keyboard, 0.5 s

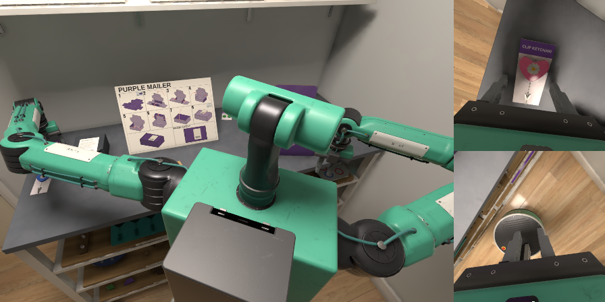R 371 596 569, -1 100 0, 94 1 -33, 30. L -752 730 785, 0 100 0, 81 0 59, 80. Base. Camera 747, 3 67 74, 100 -4 0

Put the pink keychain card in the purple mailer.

L> r6 s1 x32
